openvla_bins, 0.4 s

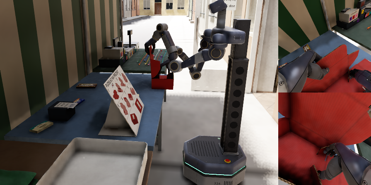R 207 -149 2173, -1 99 14, -99 -3 12, 65, tips 16 7 124, 21 87 126, 4 88 125, -12 88 121, -27 86 110. L 95 -314 2035, 15 83 53, 95 3 -31, 0, tips 19 -41 123, 21 -53 126, 6 -51 124, -13 -48 122, -27 -48 109. Base. Camera 1398, -1 -95 -31

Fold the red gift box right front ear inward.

127 132 116 122 129 129 254 128 109 125 129 146 125 128 143 128 128 140 128 128 137 124 128 127 127 128 128 128 0 128 128 128 128 128 128 128 128 128 128 128 128 128 128 128 128 128 128
